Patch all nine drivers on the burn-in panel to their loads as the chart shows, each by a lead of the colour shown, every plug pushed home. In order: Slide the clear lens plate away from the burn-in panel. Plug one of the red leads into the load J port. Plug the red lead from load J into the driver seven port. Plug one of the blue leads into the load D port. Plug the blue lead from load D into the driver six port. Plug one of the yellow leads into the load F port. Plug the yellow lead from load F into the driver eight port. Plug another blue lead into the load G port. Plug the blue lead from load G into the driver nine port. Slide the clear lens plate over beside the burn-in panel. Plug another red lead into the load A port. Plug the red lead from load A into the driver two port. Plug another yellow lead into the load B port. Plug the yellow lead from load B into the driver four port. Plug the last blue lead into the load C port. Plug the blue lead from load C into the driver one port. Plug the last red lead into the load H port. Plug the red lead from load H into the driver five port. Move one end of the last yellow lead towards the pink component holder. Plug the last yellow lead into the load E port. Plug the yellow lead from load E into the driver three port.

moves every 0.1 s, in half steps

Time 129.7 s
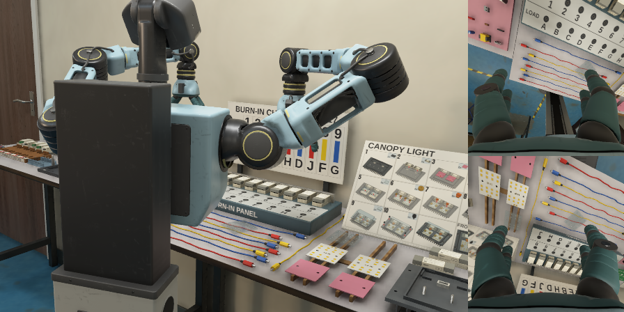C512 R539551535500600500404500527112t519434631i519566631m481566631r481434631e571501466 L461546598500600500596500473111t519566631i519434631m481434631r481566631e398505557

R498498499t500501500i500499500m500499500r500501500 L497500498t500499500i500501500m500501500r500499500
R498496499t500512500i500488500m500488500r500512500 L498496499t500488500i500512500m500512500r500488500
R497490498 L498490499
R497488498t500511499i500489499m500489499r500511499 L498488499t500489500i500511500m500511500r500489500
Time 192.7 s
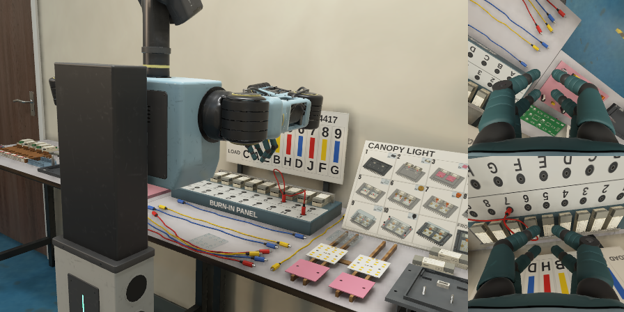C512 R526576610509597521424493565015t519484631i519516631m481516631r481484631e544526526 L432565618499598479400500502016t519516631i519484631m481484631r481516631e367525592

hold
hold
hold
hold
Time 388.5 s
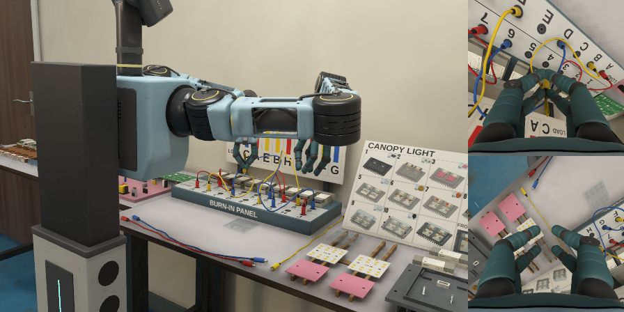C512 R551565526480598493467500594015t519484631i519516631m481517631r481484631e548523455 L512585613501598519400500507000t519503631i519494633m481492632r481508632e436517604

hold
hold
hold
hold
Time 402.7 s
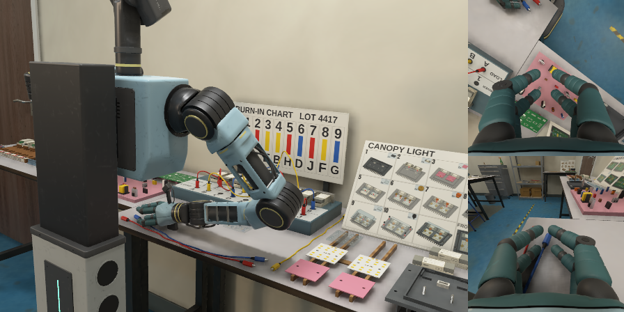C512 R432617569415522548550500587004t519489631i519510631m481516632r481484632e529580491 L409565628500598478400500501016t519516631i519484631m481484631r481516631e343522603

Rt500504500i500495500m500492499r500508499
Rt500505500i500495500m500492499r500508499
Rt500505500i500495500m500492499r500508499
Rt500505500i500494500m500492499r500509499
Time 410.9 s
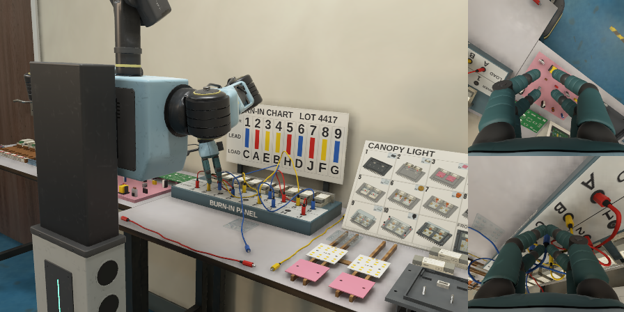C512 R486599612523597494484510598000t519496632i519506634m481508633r481491633e505520550 L409565628500598478400500501016t519516631i519484631m481484631r481516631e343522603

R510508500t500513493i500477487m500479489r500521489
R504508498t500514492i500476486m500478488r500522488
R502508497t500515492i500475485m500477487r500524487
R501510496t500515492i500473485m500476487r500525487
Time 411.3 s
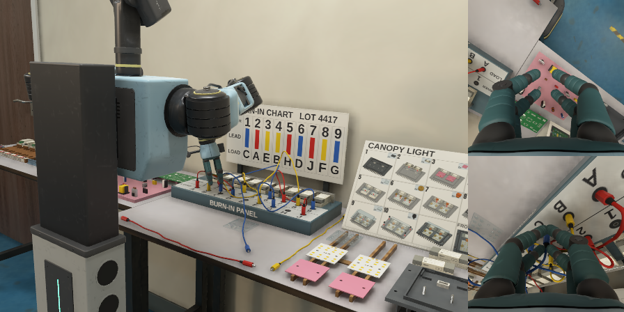C512 R487600612523597494484509598000t519496631i519506633m481508633r481491633e506521550 L409565628500598478400500501016t519516631i519484631m481484631r481516631e343522603

R501512496i500473484m500475486r500525486
R500512497t500516491i500472483m500474485r500526485
R500512497t500517491i500471482m500473484r500527484
Rt500518490i500470481m500472483r500528483
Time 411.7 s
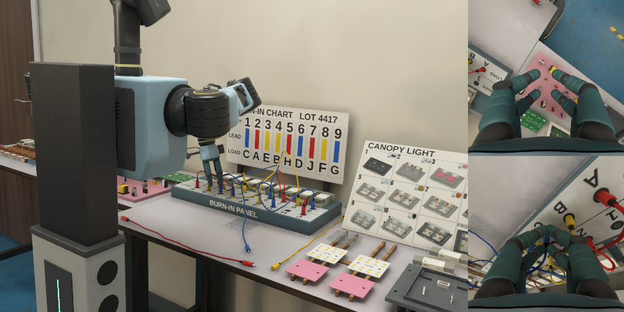C512 R486601612523597494484509598000t519497631i519506633m481508632r481491632e505522550 L409565628500598478400500501016t519516631i519484631m481484631r481516631e343522603

Ri500469480m500471482r500529482
Rt500519489i500468479m500470481r500530481
Rt500520489i500467478m500469481r500532481
Rt500521488i500466477m500468480r500533480
Rt500521487i500465475m500467478r500533478
Rt500522486i500464474m500466477r500534477
Ri500463473m500465476r500535476
Rt500523486i500462472m500464475r500536475
Rt500523485i500461471m500464474r500537474
Rt500524485i500460470m500463473r500538473
R501510496t500525484i500459468m500462471r500539472
R501514496
R501518496
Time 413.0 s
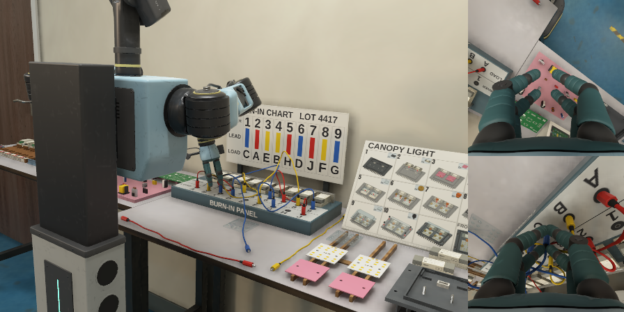C512 R486602612523597495484509598000t519497631i519506633m481507632r481491632e505522550 L409565628500598478400500501016t519516631i519484631m481484631r481516631e343522603

R502522497
R502526497
R501522498
hold
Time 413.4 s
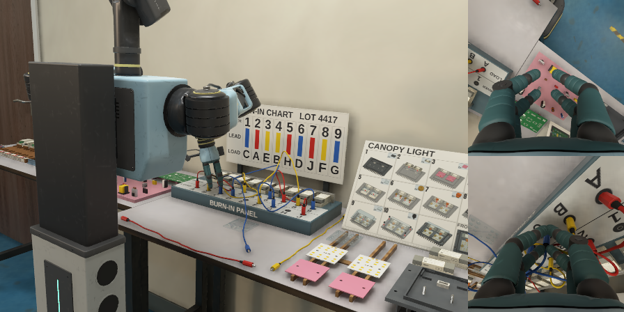C512 R486603612524597495484509598000t519497631i519506633m481507632r481491632e505524550 L409565628500598478400500501016t519516631i519484631m481484631r481516631e343522603

hold
R502512497
R502508497
R502502497
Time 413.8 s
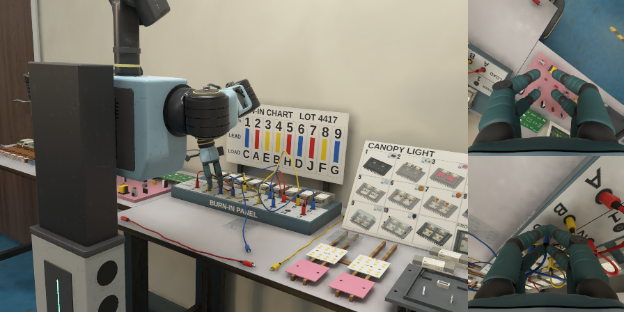C512 R486603612524597495484509598000t519497631i519506633m481507632r481491632e505524550 L409565628500598478400500501016t519516631i519484631m481484631r481516631e343522603

R502498497
hold
hold
hold
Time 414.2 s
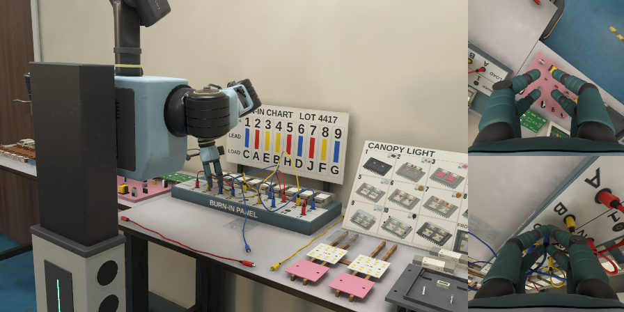C512 R487602612523597494484509598000t519497631i519506633m481507632r481492632e505523550 L409565628500598478400500501016t519516631i519484631m481484631r481516631e343522603

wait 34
Rt500524484i500460469m500462472r500538472
Rt500516489i500469478m500471481r500529481
Rt500500497i500491492m500491493r500510493
Rt500488500i500508497m500507498r500494498
Rt500488501i500510499m500509499r500492499
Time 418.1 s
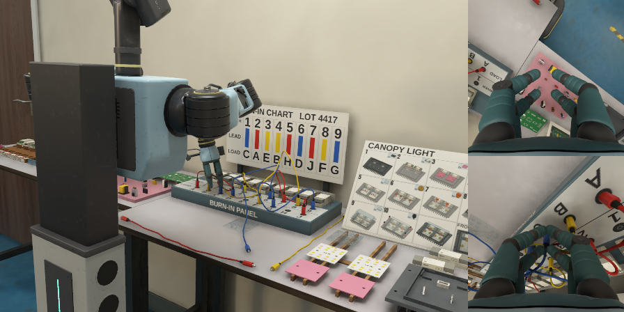C512 R487603612523597494484510598000t519495630i519506632m481508631r481491631e505523550 L409565628500598478400500501016t519516631i519484631m481484631r481516631e343522603

R500498497i500509500m500509500r500492500
Ri500507501m500506501r500495501
Ri500505500m500502500r500499500
R500496497i500504500
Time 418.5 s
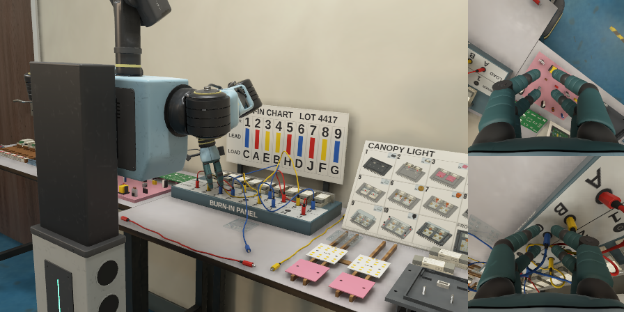C512 R487603612523597494484510598015t519484631i519515631m481516631r481483631e505523550 L409565628500598478400500501016t519516631i519484631m481484631r481516631e343522603

R500480497
R501456498
R501420498
R504390495 L502498494
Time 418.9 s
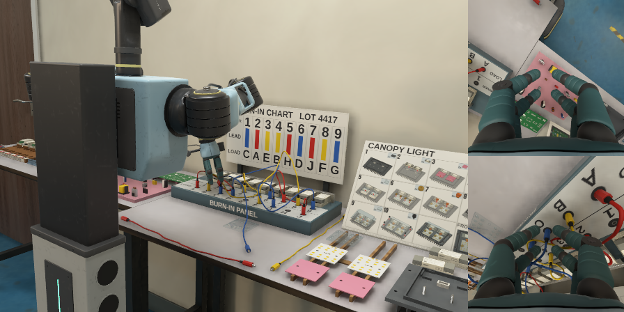C512 R487599612523597494484509598017t519484631i519518631m481516631r481484631e506520549 L409565628500598478400500501016t519516631i519484631m481484631r481516631e343522603

R507378487i500499500 L509500487498500499500
R517382473500498503500i500498500 L525502476496500499500
R536406447500498507500e565438458 L554508453490498500500
R556434422499496512500e592444438 L585514431483498500500
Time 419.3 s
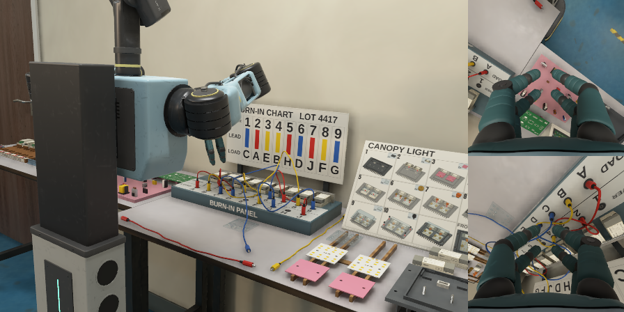C512 R488581611522597495483509598017t519484631i519517631m481516631r481484631e513510545 L411566626500597477400500501016t519516631i519484631m481484631r481516631e344521604

R574460401497496515500e610454420 L609520411478498499500e564468544
R584474388498494516500e617468404 L623522399476496500500
R587480380497494518500e613480392 L628522392474496498500
R587484377497494518500e606490382 L629524391472496497500
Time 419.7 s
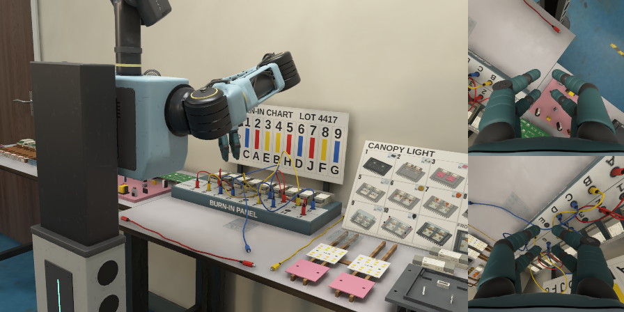C512 R501574594514599496479507598016t519484631i519516631m481516631r481484631e531503531 L430569611499594465400499500016t519516631i519484631m481484631r481516631e356516612

R587484377497496518500e594498373 L630524389472496497500
R587486377495496516500e584506368 L630524389471496496500
R587486377494494518500e573514362 L630524389471496496500
R589486377494494518500e562522357 L632524390472494494500
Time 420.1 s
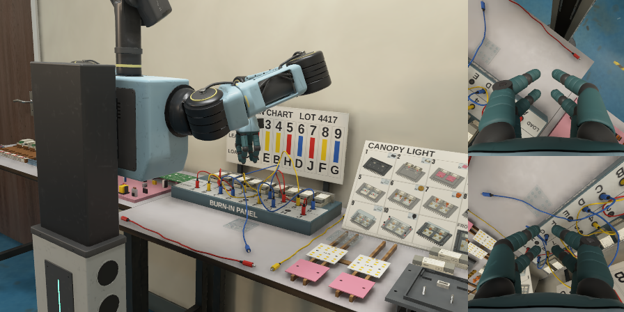C512 R514571575505600496476505597016t519484631i519516631m481516631r481484631e545503509 L451573593500587451400499498016t519516631i519484631m481484631r481516631e375514619

R588486379496494519500e549528350 L632526390474494496500
R588488379497494518500 L632526390474494496500
R585486379497494518500 L632526390472496497500
R585488379497494518500 L630526392471496496500e637544486
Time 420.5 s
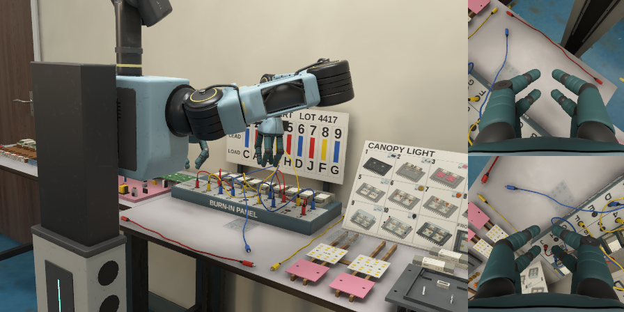C512 R528569556495600496472503596016t519484631i519516631m481516631r481484631e552508485 L472577576502579439400499496016t519516631i519484631m481484631r481516631e397518621

R585486379495494516500 L630526392472496494500
R587488380495494516500 L628526392472494494500
R582488384495494516500 L626530391472492494500
R576488392497494515500 L618536393469490495500
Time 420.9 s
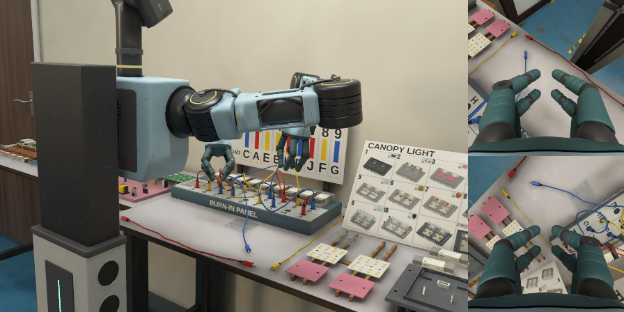C512 R540567540487599495469501595016t519484631i519516631m481517631r481484631e551517464 L490581561503570429400499495016t519516631i519484631m481484631r481516631e418526616

R560490415496496512500 L599554394460484493500
R541492441497498508500 L577574398451478489500
R519496467 L554594401442470488500e507664443
R506498485 L537606408441468487500e485678429
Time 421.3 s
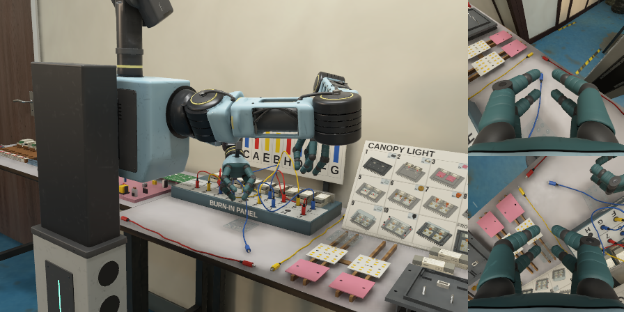C512 R550565526480598494467499595016t519484631i519516631m481517631r481484631e548522455 L507591542512549414401500486016t519516631i519484631m481484631r481516631e428545608

L525610422448470490500e480660421
L517604436460478491500e485630415
L510586453475486494500e492594425
L505564469486492495500e498560442
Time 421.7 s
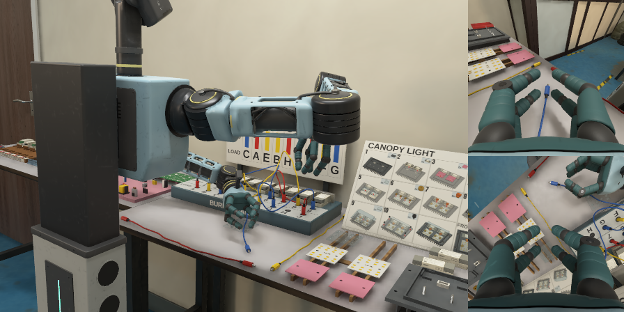C512 R551565526480598493467500594016t519484631i519516631m481517631r481484631e548522455 L511607531525526407404500474016t519516631i519484631m481484631r481516631e426567595

L499540484
R497498500
hold
L498500499
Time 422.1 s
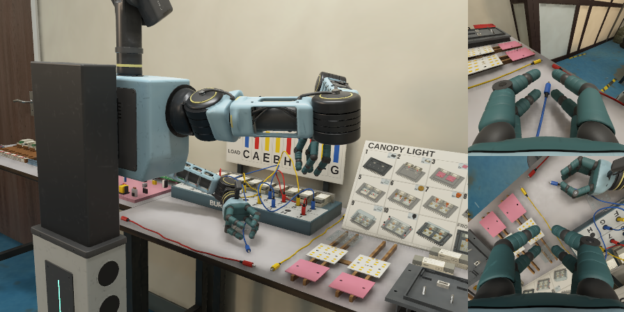C512 R551565526480598493467500594016t519484631i519516631m481517631r481484631e548522455 L511612529527523407404500472016t519516631i519484631m481484631r481516631e425571591

hold
hold
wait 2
R494498501 L494498501
hold
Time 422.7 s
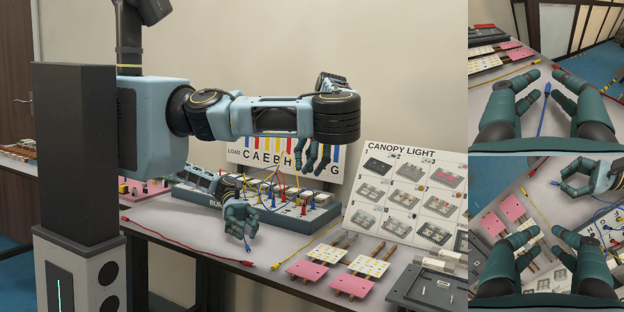C512 R551565526480598493467500594016t519484631i519516631m481517631r481484631e548522455 L512612529527523407404500472016t519516631i519484631m481484631r481516631e426571591

L496500502
R496498502
L497500500
R497498500
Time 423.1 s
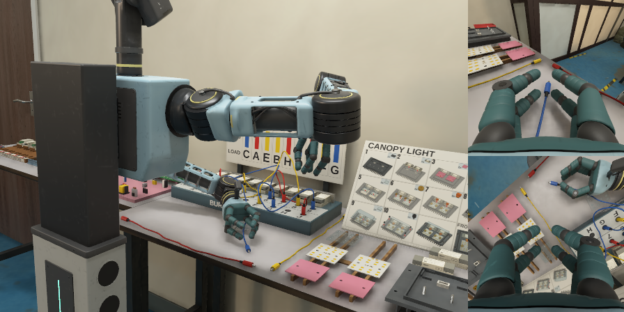C512 R550565526480598493467500594016t519484631i519516631m481517631r481484631e548522455 L511612529527523407404500472016t519516631i519484631m481484631r481516631e425571591

hold
L497502498
L500510493498498499500
L501520488498496499500
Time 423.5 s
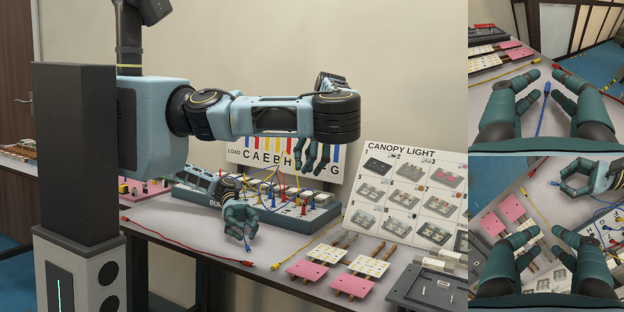C512 R550565526480598493467500594016t519484631i519516631m481517631r481484631e548522455 L511613529528523407404500471016t519516631i519484631m481484631r481516631e425572591

L503528485498494499500
L502530487
L501526491500496500500
L498518496t500495500i500505500m500505500r500495500
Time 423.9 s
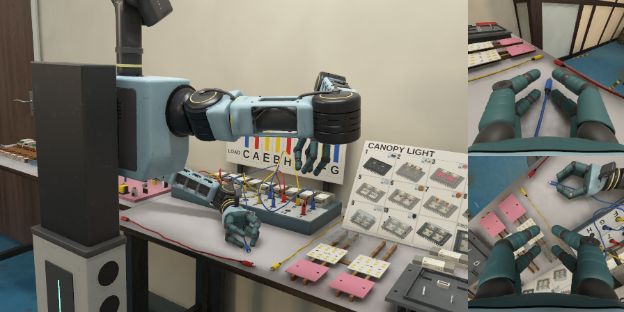C512 R550565526480598493467500594016t519484631i519516631m481517631r481484631e548522455 L512617527530522407405500469015t519516631i519484631m481484631r481516631e426574587

hold
Lt500494500i500505500
Lt500494500i500505500m500506500r500494500
Lt500494500i500505500
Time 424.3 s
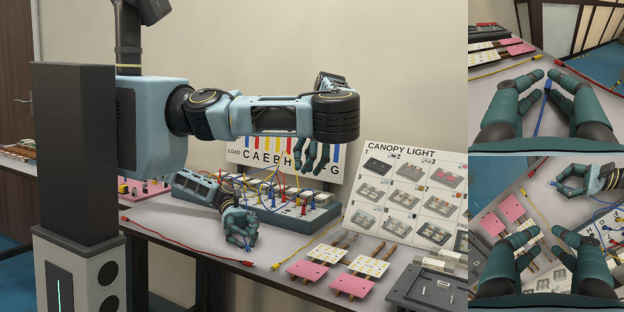C512 R550565526480598493467500594016t519484631i519516631m481517631r481484631e548522455 L512617527530522407405500469001t519508631i519490631m481486632r481514632e426574587

Lt500495500i500505500m500507499r500493499
L498504499i500505500m500508499r500492499
L500496497m500508499r500492499
L498482503503500500500t500498499i500502499m500505499r500494499
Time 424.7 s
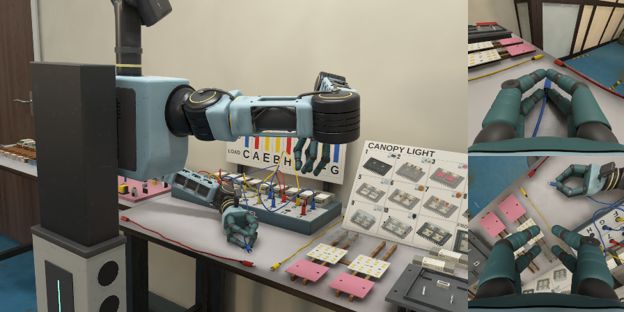C512 R550565526480598493467500594016t519484631i519516631m481517631r481484631e548522455 L512617527530522407405500469000t519506632i519493632m481491632r481510633e426574587

L491462513506504502500t500494498i500508497m500507497r500492497
L481440536512508501500t500486493i500519490m500519490r500480490
L466424567519512504500t500478488i500531480m500530481r500469480e482436583
L455414593526518504500t500475483i500537472m500536473r500463473
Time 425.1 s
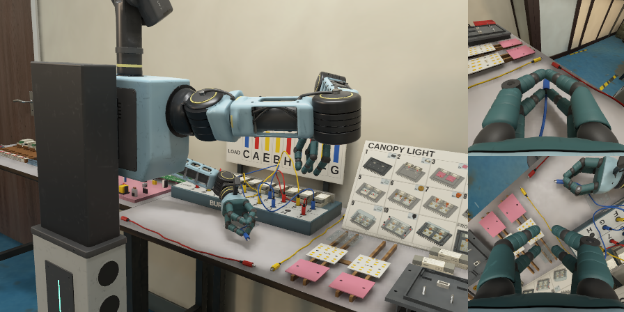C512 R550565526480598493467500594016t519484631i519516631m481517631r481484631e548522455 L510608533527529408404501472000t519504631i519494632m481492631r481509632e424570594

L449408611533520506500
L446406619534524507500t500476484m500535474
L443406622536524509500t500477485
L442412624538526505500e479400556
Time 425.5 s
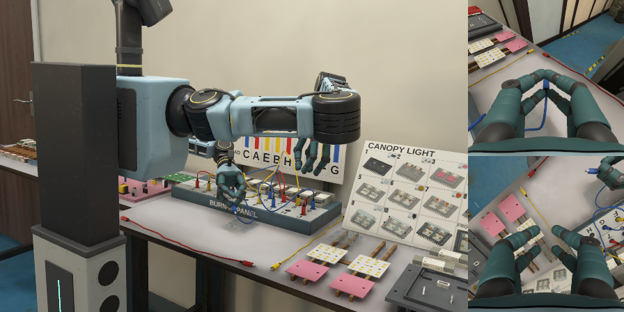C512 R550565526480598493467500594016t519484631i519516631m481517631r481484631e548522455 L501594552515547413401501484000t519503630i519494632m481493631r481508632e419555609

L444418625542528503500e481400546
L448432626547530497500e487406535
L452448628551536490500e488412526
L456462629556540484500
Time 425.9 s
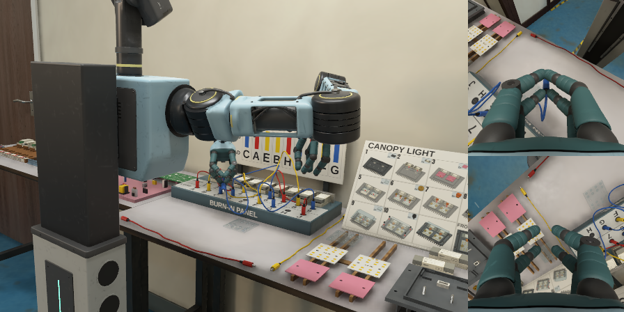C512 R550565526480598493467500594016t519484631i519516631m481517631r481484631e548522455 L493585572504568426400506501000t519503630i519494632m481493631r481508632e415540616

L456472631560542482500
L456476631562544479500
L455478633562544479500
L455480633564544477500
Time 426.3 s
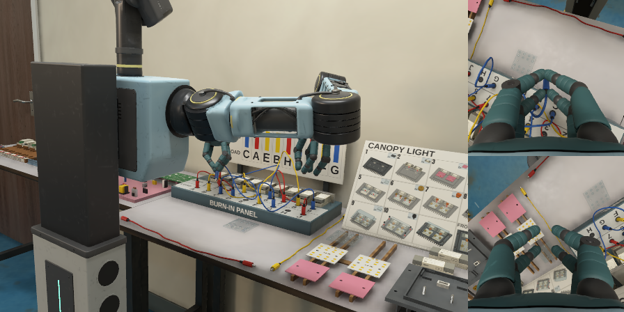C512 R550565526480598493467500594016t519484631i519516631m481517631r481484631e548522455 L487582593499588452405514527000t519503630i519494632m481493631r481508632e411530618

L454482635565544478500e459448512
L454482638565544478500e447452511
L454484638565544478500e439458510
L456486636562544479500e437470509
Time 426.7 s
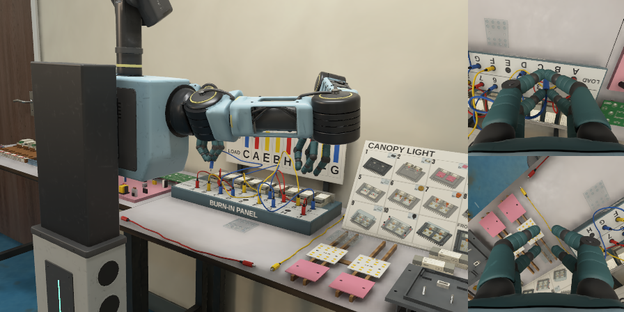C512 R550565526480598493467500594016t519484631i519516631m481517631r481484631e548522455 L480580616504599484416511553000t519503630i519494632m481493631r481508632e403522620

L457490634561542480500e431482507
L463504622555536483500e442492505
L476526601542528486500
L490542572529518491500
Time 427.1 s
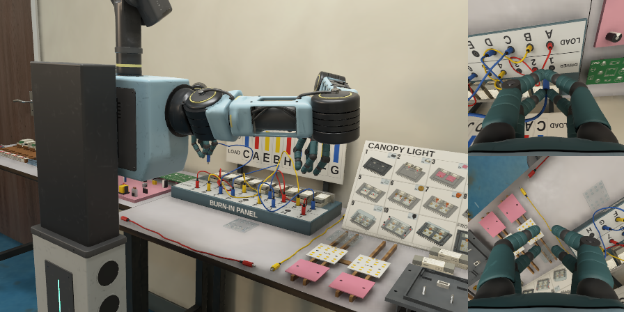C512 R550565526480598493467500594016t519484631i519516631m481517631r481484631e548522455 L476581635513599510428502569000t519503630i519494632m481493631r481508632e393520621

L498548543
L501540523
hold
L499510504
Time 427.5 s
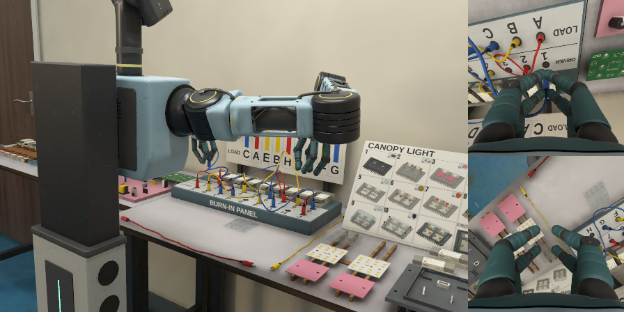C512 R550565526480598493467500594016t519484631i519516631m481517631r481484631e548522455 L476587639514598514430500571000t519503630i519494632m481493631r481508632e392523622

hold
hold
hold
hold
hold
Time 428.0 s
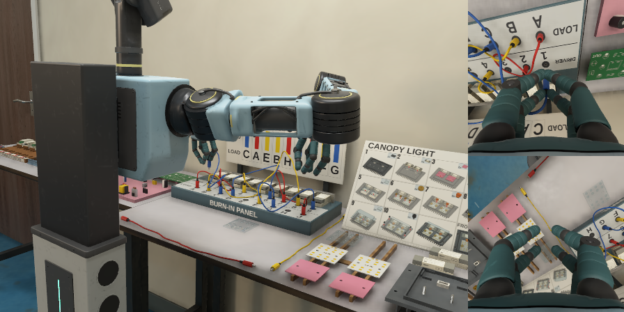C512 R550565526480598493467500594016t519484631i519516631m481517631r481484631e548522455 L476587639514598514430500571000t519503630i519494632m481493631r481508632e393523622

hold
L491500491
L485502487
L475504477
L468508469500502497500
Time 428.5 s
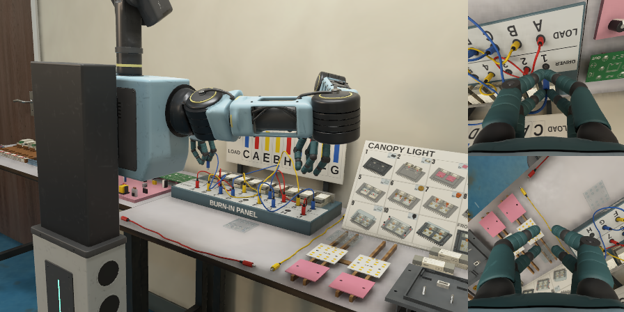C512 R550565526480598493467500594016t519484631i519516631m481517631r481484631e548522455 L475588638514598514430500571000t519503630i519494632m481493631r481508632e391523622

L470518473
L481530481
L497544498
L511552513
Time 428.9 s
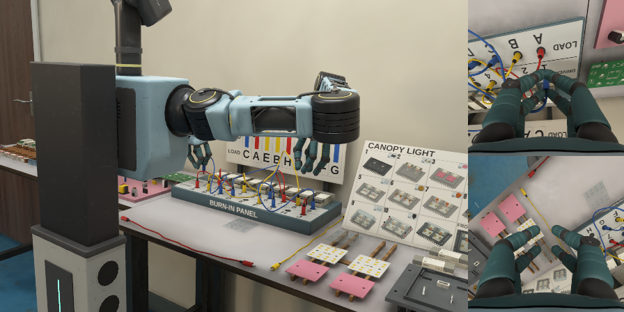C512 R550565526480598493467500594016t519484631i519516631m481517631r481484631e548522455 L471592634515598514431500572000t519503630i519494632m481493631r481508632e387525622

L519548519e533514502
L520540520e530512500
L517530517
L514522515
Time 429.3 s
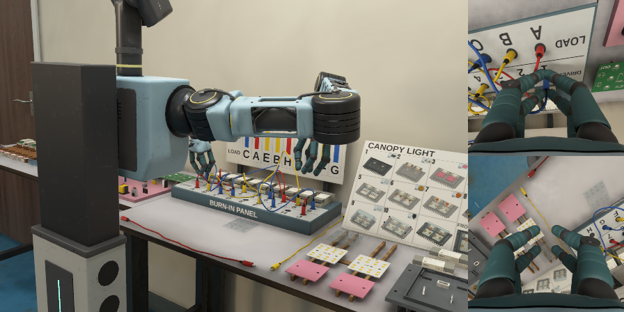C512 R550565526480598493467500594016t519484631i519516631m481517631r481484631e548522455 L475599637515598514430501572000t519503630i519494632m481493631r481508632e392527622

L509514511
L505510506
L500508503
L500508500
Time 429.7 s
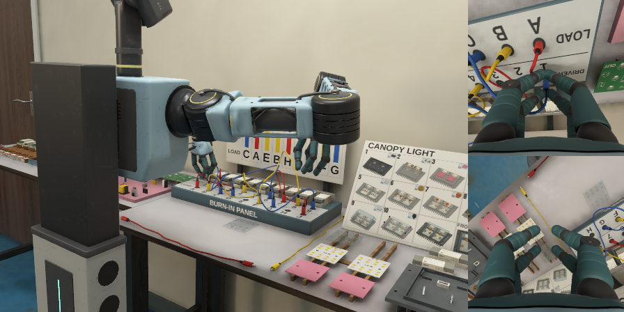C512 R550565526480598493467500594016t519484631i519516631m481517631r481484631e548522455 L476601639515598514431501572000t519503630i519494632m481493631r481508632e394528622

L498510499
L498512499
L497512500
L497512500
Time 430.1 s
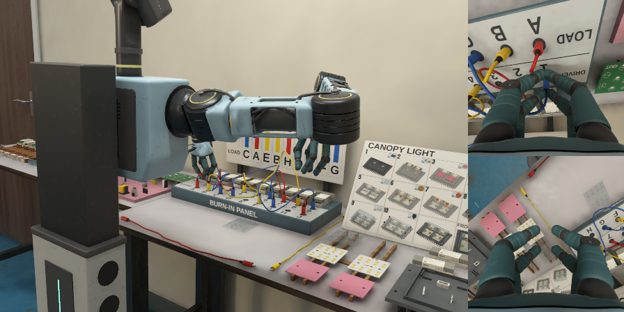C512 R550565526480598493467500594016t519484631i519516631m481517631r481484631e548522455 L476602639516598514430501572000t519503630i519494632m481493631r481508632e394529622

L497512500
hold
hold
hold
L497512498
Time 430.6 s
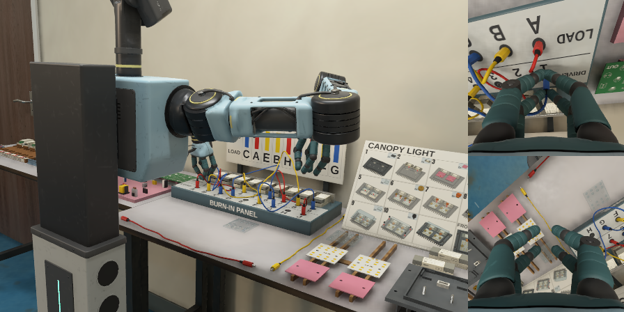C512 R550565526480598493467500594016t519484631i519516631m481517631r481484631e548522455 L476602639516598515430501572000t519503630i519494632m481493631r481508632e394529622

L497516498
L496522499
L496524499
hold
